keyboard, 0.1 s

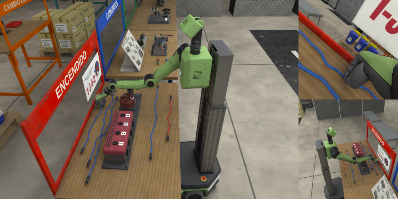R -417 1135 1472, -4 100 0, -100 -4 -7, 1, tips 15 39 123, 21 54 125, 4 55 124, -13 52 122. Base. Camera 1149, -2 59 81, 100 3 0

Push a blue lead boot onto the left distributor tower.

> x1 middle 0 -1 0
